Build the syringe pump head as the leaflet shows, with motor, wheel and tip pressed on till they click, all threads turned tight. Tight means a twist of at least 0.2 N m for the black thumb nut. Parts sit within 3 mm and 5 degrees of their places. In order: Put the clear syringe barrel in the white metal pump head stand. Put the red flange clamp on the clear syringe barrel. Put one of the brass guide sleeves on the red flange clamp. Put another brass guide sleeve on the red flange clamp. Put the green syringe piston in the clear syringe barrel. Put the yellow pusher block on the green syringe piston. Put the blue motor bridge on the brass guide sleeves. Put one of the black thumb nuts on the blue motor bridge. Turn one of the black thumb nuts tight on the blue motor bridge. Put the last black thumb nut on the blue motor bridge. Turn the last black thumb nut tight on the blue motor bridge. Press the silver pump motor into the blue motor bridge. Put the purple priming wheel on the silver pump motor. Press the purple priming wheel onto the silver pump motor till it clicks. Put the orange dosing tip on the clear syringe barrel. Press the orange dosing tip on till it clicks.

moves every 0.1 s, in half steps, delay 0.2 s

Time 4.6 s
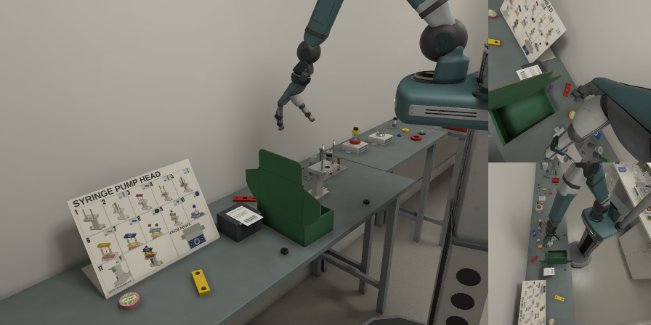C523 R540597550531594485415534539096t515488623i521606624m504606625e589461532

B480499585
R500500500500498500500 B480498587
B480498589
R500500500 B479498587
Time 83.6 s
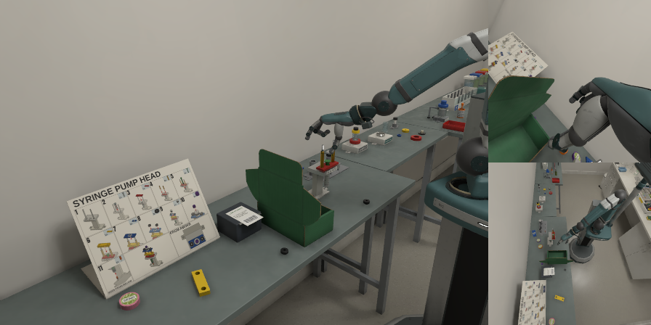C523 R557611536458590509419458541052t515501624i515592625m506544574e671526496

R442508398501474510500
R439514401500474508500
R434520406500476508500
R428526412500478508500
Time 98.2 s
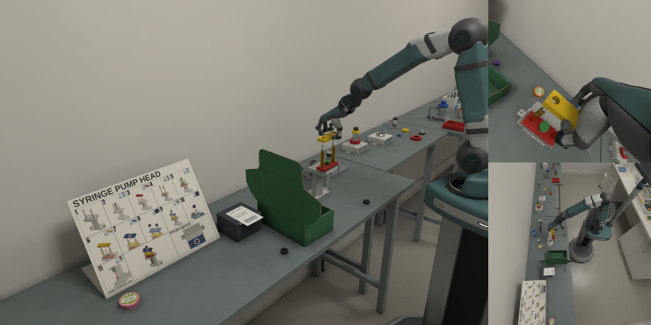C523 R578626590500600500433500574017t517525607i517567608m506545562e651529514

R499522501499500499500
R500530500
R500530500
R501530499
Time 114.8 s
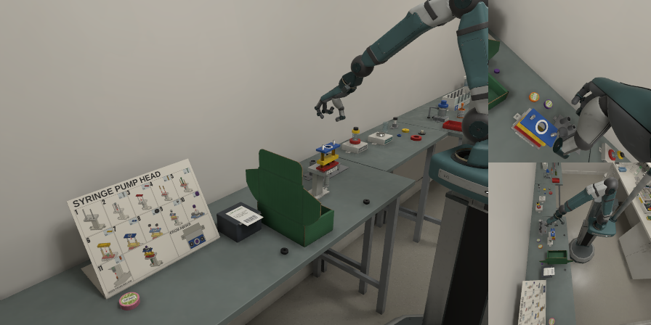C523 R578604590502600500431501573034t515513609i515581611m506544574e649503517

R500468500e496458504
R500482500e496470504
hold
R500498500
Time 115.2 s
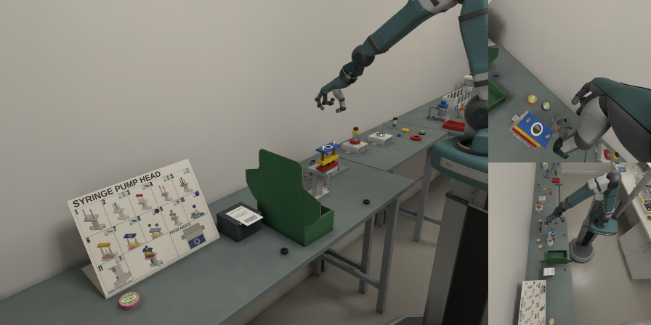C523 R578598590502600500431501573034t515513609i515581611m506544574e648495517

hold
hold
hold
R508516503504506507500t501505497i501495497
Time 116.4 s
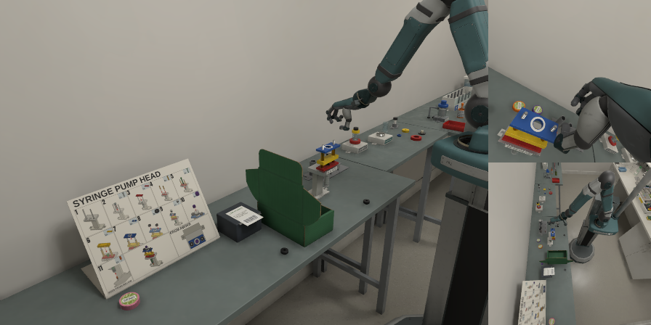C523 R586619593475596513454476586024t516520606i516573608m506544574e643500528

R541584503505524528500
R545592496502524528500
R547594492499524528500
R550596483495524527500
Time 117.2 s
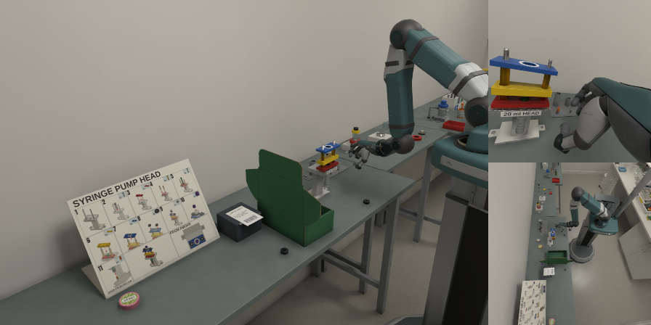C523 R604656589447581524497470596023t516520606i517573608m506544574e628536564

R555584459475524515500
R551578461476522512500
R548570463476522509500
R539556469480518508500
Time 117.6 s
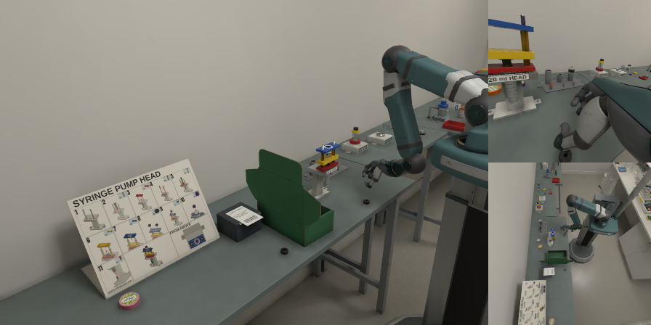C523 R615673580442579519516488598023t516520606i517573608m506544574e628556573

R529540475484514504500
R516522488
R507508496497502500500
hold
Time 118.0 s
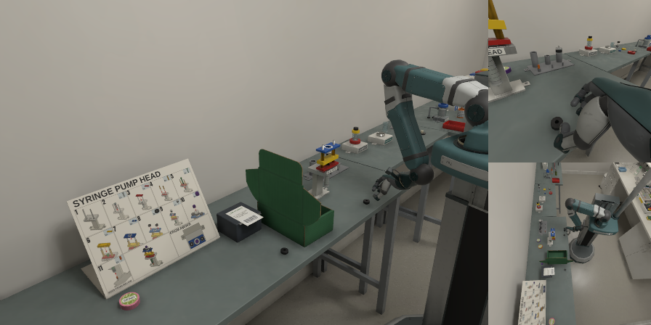C523 R621682575441579516526500597023t516520606i517573608m506544574e631564576

hold
R490512504500498500500
R479524506500496500500
R474532508500494500500
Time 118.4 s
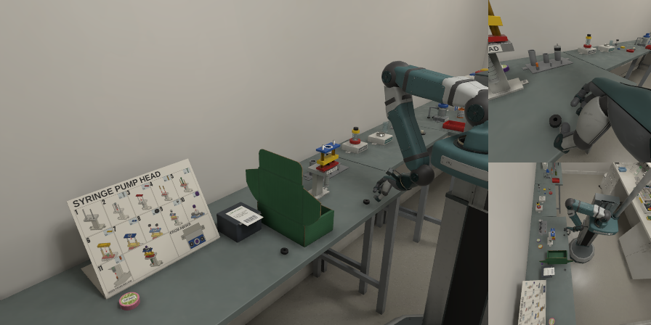C523 R621683575440579516525500597023t516520606i517573608m506544574e630565576

R473534506500492500500
R477530505500494500500
R481524504500496500500
R489512502
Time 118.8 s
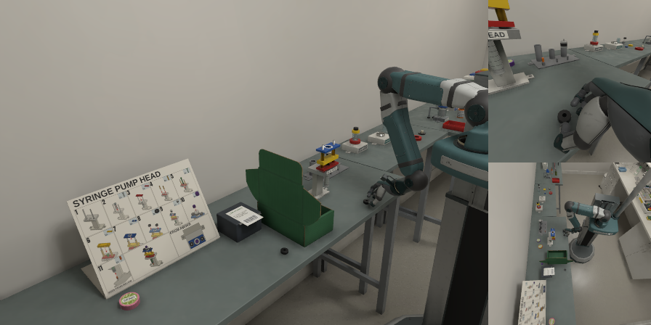C523 R615690577440579513521500598023t516520606i517573608m506544574e626571574

R497504500
hold
hold
Rt501504500i501495500
hold
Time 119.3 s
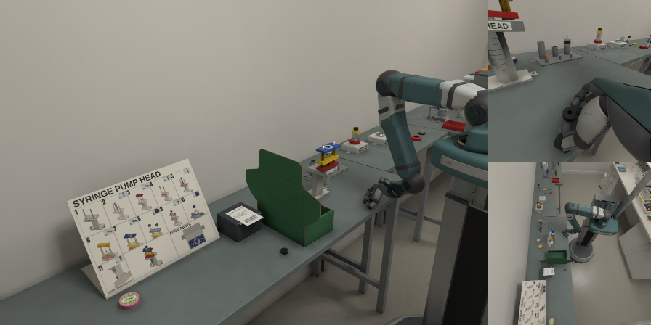C523 R614692577439579512520500598023t516520606i517573608m506544574e626572574

Rt501505500i501495500
Ri500495500
Ri500495500
Rt500502500i500495500
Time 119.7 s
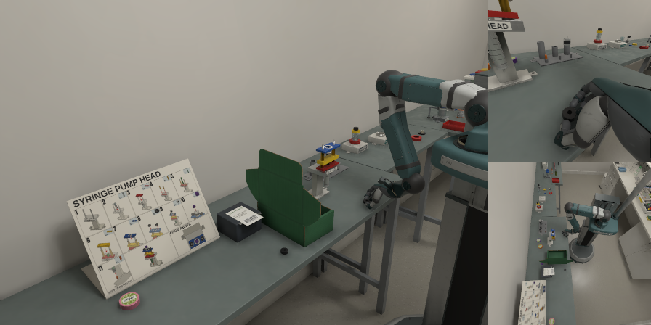C523 R614691577439579512520500598015t517525606i517567608m506544574e626572574

Rt500503500i500495500
Rt500499500i500499500
Rt500501499i500498499m500500499
Rt500503498i500497498m500500497
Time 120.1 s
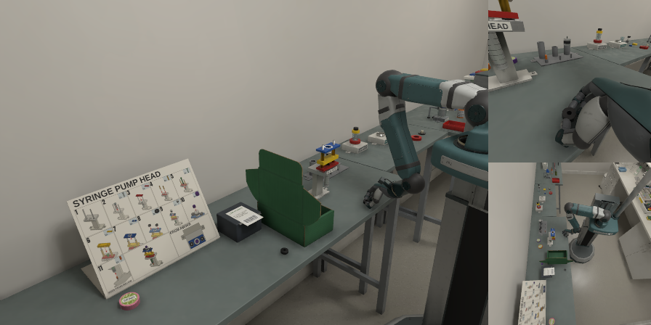C523 R614691577439579512520500598012t517526607i518563608m506544574e626572574

R499496501i501497498
R499478501497500497500t501504499i501495498m500500497
R496456501493498496500m500500497
R484426507485496492500t500503499m500500497
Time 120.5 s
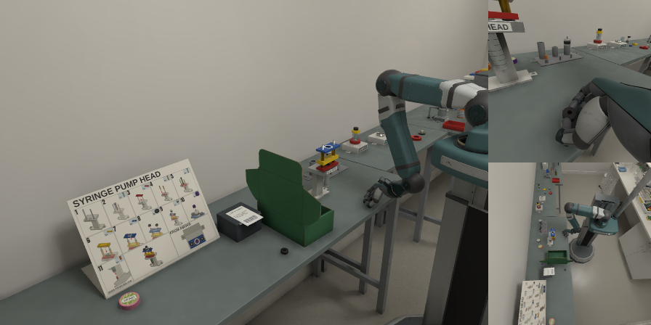C523 R614690577440579512520501598011t517528606i518563607m506544571e626569574

R471404510478494488500m500500497
R461394512476492487500
R457394507481490488500m500500497
R456396506483490491500
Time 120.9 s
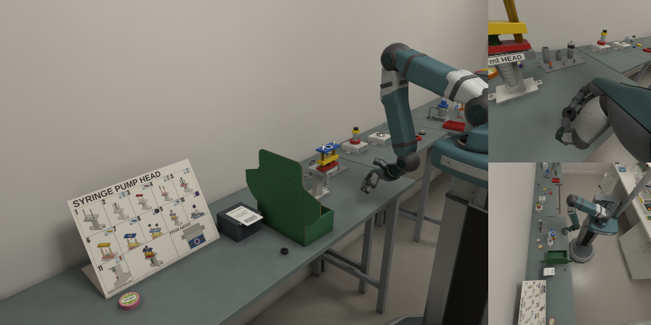C523 R609672579446584499517512598010t518528607i518563608m507544567e627540566

R455396504486490491500m500500497
R452398501489490494500
R452398499494490497500
R448400497500488500500m500501499
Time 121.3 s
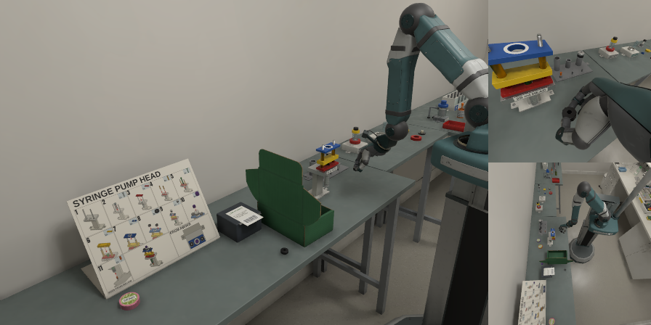C523 R600651579451586487511521597010t518528607i518563608m507544564e633514547

R444404495504488504500
R434412499508488509500
R425424508514488512500
R415444517517486515500
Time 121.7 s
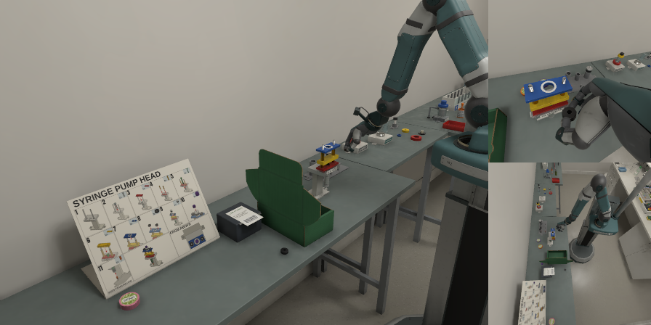C523 R589631579450585485502519598010t518528607i518563608m507545563e640501530

R413466521519488518500
R430494519519490518500
R454512513518494516500
R479522506512496510500
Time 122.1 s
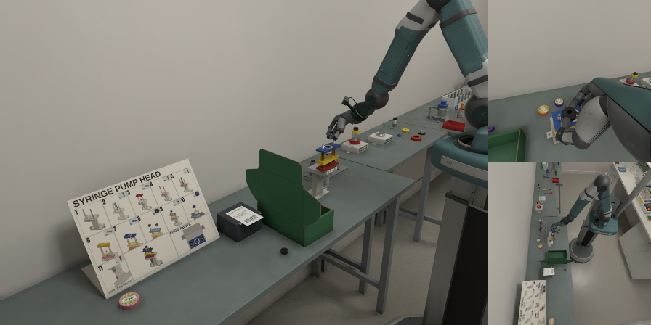C523 R572623583442581491492505600011t518528607i518563608m507545563e636502529

R493522501
R499514499
R500506500
hold
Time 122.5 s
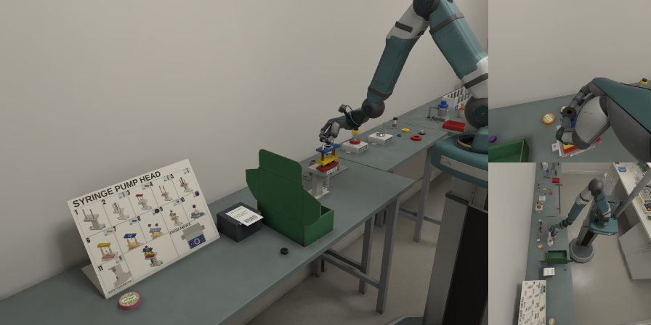C523 R569626584439579494490500600011t518528607i518563608m507545563e631506533

hold
R501502499500502503500
R503506500
R503508500
R500508500
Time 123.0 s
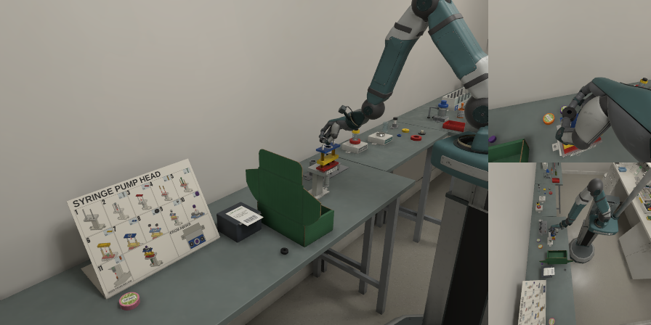C523 R570627583438578495491500600011t518528607i518563608m507545563e631507534

R500510500
R500512500
R500510500
R500508500
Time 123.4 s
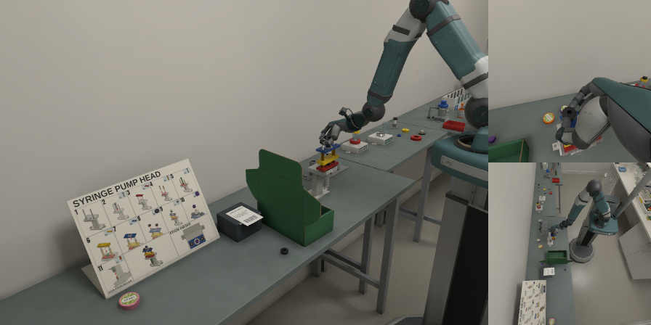C523 R570629584438578495491500600011t518528607i518563608m507545563e630508535

hold
hold
hold
R500508500
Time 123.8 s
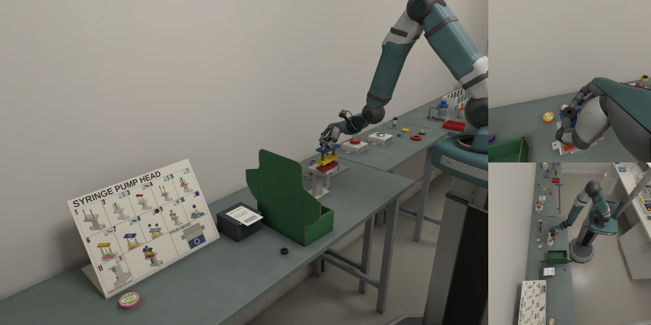C523 R570630584438578495491500600011t518528607i518563608m507545563e629509536

R500514500
R500512500
hold
hold
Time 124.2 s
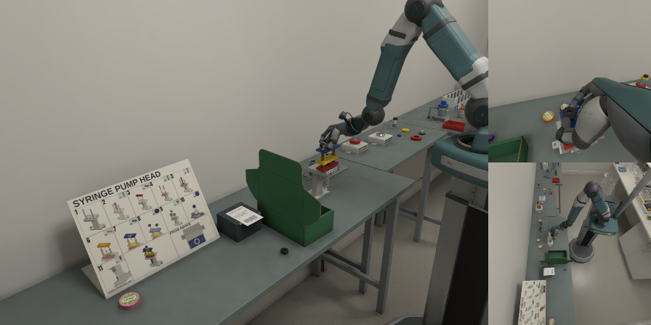C523 R570632584438578495491500600011t518528607i518563608m507545563e628510537

R501500499t498503498
Rt499502499i501496499
R501498499t500501500i500499500
R501494499t500499500i500501500
R500490500t500496500i500503500
R500488500t500494501i500504499
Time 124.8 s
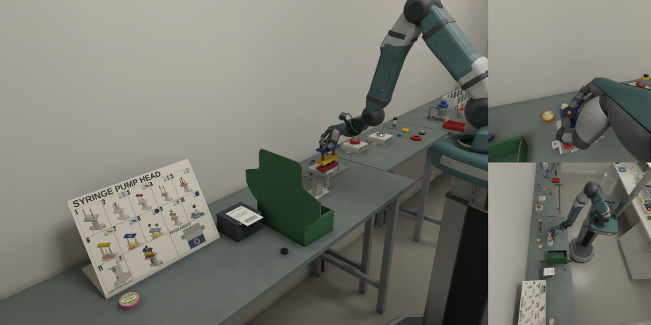C523 R570632584438578495491500600011t518528607i518564608m507545563e628510537

R503492500507494496500t498484503i498517501m500499505
R503498500513488490500t496484508i497518508m500498507
R503502500516484485500t497489507m500498508
R504502499519480482500i499505505m500500506
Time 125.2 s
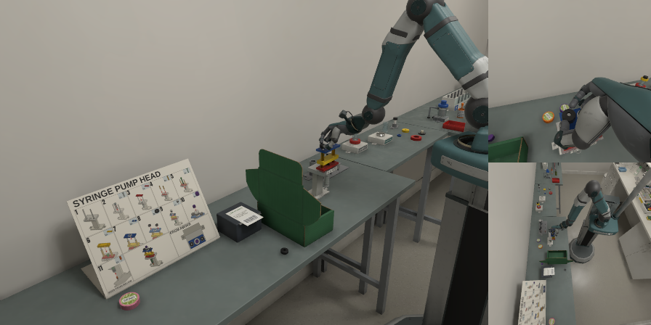C523 R570630584439580496489497599028t517517610i517576610m507544566e629509536

R506502497520478481500t500499501m500501504
R506502497520478481500
R506502497520478481500
R506502497523478481500m500500501
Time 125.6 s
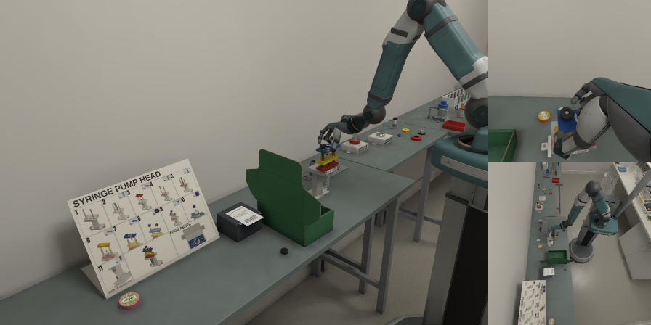C523 R572631583451587499473485595040t515509616i515585616m507543573e629509536

R506502497523478481500
R506504497520478481500
R506504497520478481500
R506504497520478481500
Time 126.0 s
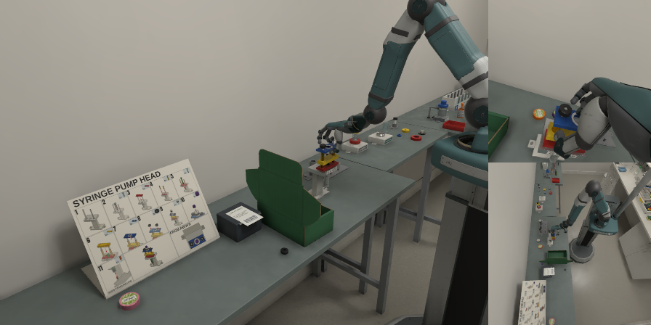C523 R573632583462592507456475586040t515509615i515584616m507544574e629508536

R506502497520480481500
R506502497519480482500
R503502497517484486500
R501502499513488490500
